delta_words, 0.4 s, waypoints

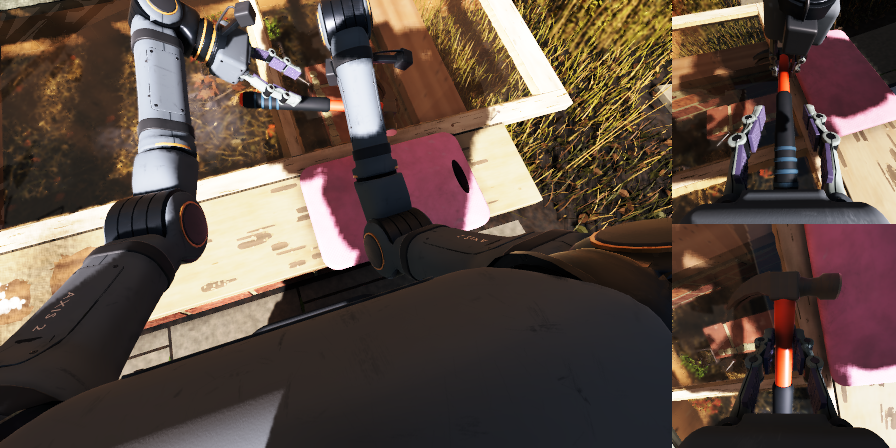R 51 492 495, 17 94 28, 1 28 -96, 25. L -87 430 484, 78 62 11, 3 13 -99, 52. Camera 1019, 0 92 40, 100 0 0

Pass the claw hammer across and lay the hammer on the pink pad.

R up 2 tipaway 0 close 25 L right 12 down 34 away 5 tipleft 1
